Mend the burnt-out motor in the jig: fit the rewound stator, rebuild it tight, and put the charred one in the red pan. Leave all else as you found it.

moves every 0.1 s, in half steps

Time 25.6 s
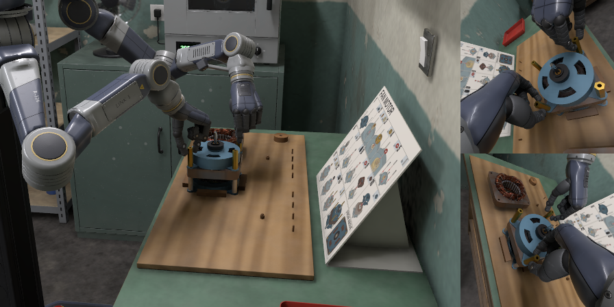C522 R479627560500600500583500555005t515532624i516561625m507544566r491540558l478540553e420601481 L509628585500600501495499600007t514469624i516438625m506456568r491460561l479460556e455601656

R498498501500608500500t500504501i500497501m500499508r499500508l501499507e541532565 L500498500498606501500t501495500i499503500m500501506r499500505l500500503
R500500500498608501500i500497501 L500498500499606498500
R500500500498594501500t500504500i500496500 L497496499499592498500i500504500
R496500502497554499500t500506498i500495498r500500501 L496498500500554500500t500498499i500502499
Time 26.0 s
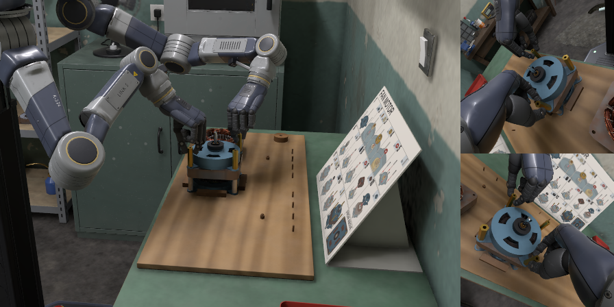C522 R480627561500600502598500481002t515534625i516559626m507543574r490540566l479539560e429607497 L510627585500600500566500576003t515466625i515440625m507457574r490460566l479460559e467586642

R496500500496506500500t501511496i501490496m500500497r500500497l500500497 L496498502500506500500t501491497i501508497m500500498r500499498l500500498e508488492
R497500499496450502500t501511496l501500497e478486455 L496500502502450499500t501486495i502512495m500500497r500500497e480530546
R497500499498408501500t501513495i502489496m500500497r500500497 L496500502502408499500t502486495m500500497l501500497
R496500500500392500500t501516494i502486495m500500497r500500497l501501497e450468415 L496498502500392500500t502486495i502512496m500500497r500500497
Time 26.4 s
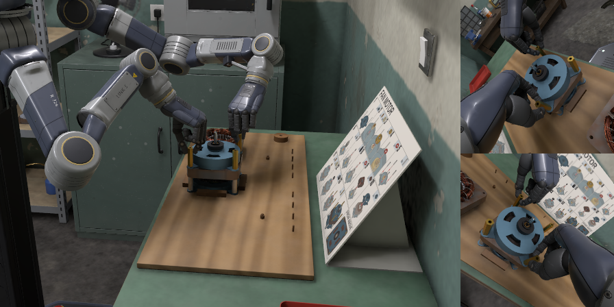C522 R479627561500600500599500510000t516535624i516558625m507543571r490540563l479539557e425605490 L510628585500600501541499591000t514464624i516442624m507457572r490460564l479460557e463592649

R496498500500390500500t501516494m500500497 L496498502498390501500t503485495i502513495m500500497r500500497l501499498
R497500499500394500500t502516494i503485494m500500497r500500497l500500498 L497498499497394499500m500500497r500500497l500500498
R499500498503398501500m500500497r500501497l500500498 L497498499499396498500m500500497r500500497l500500498
R499498498503400501500m500500497l500500498 L497498499500398500500t504485495m500500497l500500498
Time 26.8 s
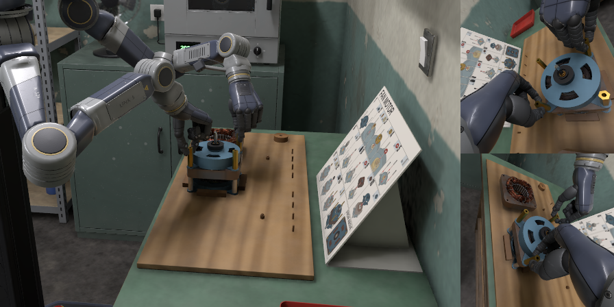C522 R479627560500600499562501579000t515536624i517558625m507543567r490540559l479539554e421595478 L510628585500600500463500593000t514464624i516442624m507456568r490460560l479460554e450605658

R500498500502400499500m500500497r500501498l500501498 L497498499500398500500m500500497r500499497l500499498e470530491
R500498500502396499500m500500497r500501498l500501498 L497498499499396498500
R500498500502394499500 L497498497499396498500m500500497l500499498
R499498503503426501500m500501499r500501499l500501499 L497498497499428498500
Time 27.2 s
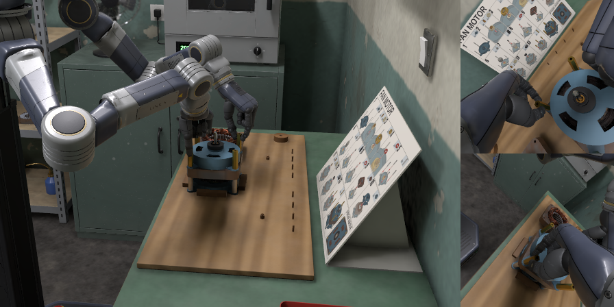C522 R479627560501600500489500599000t516536624i517558625m507544564r490542557l478541552e432589482 L509628585499600500408499540000t515464624i516442624m507456565r490459557l478459552e445611653

R499498503503470501500 L499498498499470498500t503486495m500499498r500499499l500499499
R498498501500492500500
Rm500501499r499501499
Rt500514495i501487495 Lt503488496i502511497r500499499
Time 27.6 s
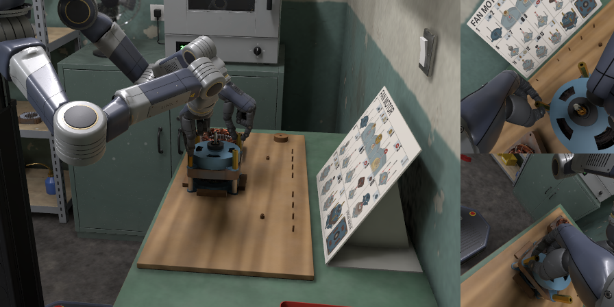C522 R479627560500600500476500597000t516536624i517557625m507545563r490542556l478541551e434588484 L510627585500600499404500528000t515464624i516442624m507455563r490459556l478458551e445612651

R498498501500502500500t500506498i500495498m499500500r500501500 L499498498500502500500t501495499i501505499r500499500
R498498501500508500500t500499500i500501500m500499501r501499501 L497498499500506500500t500501500i500499500r500501500
R498498501500540500500t501498500i501502500 L497498499500538500500t500502500i500498500
R498498501500578500500t500498500i500503500e451516467 L497498499500580500500e504486540
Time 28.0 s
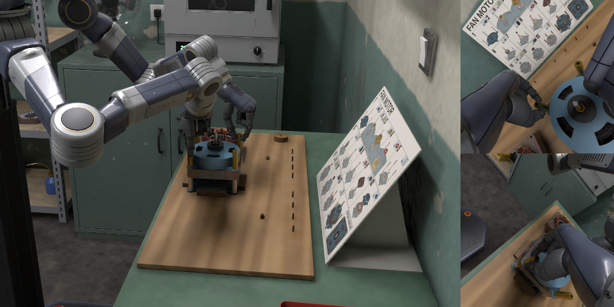C522 R479627560500600500489500599003t516534624i517559625m507544563r491542557l478541551e432589482 L509628585499600500408499540003t514466624i516440625m507455563r490459556l478458551e445611653

R498498501500596500500i500502500 L498498501499598498500
R496498502500600500500t500499500e447546493 L499498503499600498500i500501500
R496500502500600500500 L499498503497600499500
R498500501500600500500t500499500m500500502r500500501l500499501 L502498504498600501500
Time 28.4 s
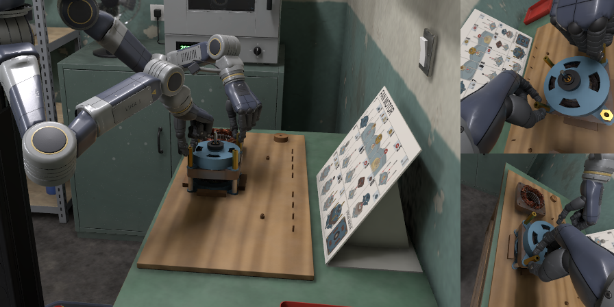C522 R479627560500600500559500580005t516532624i517561625m507544563r491542557l478541551e421597479 L509628585500600500461500592004t515467624i516440625m507455563r490459556l478458551e450605659

R500500500500602500500i499501500m500499505r499500503l501498503 L501498502500602500500
R500498500500606500500t499498500m500500503r499499504l501498505 L500498500500606500500
R498498501500608500500t499504500i499497500m499500509r500499508l501499507 L498498501498606501500i499499500m499501512r500501510l501503509
R498500501498608501500t499504500 L498496501498606501500t501494499i500505499m499501511r500500509l501503508
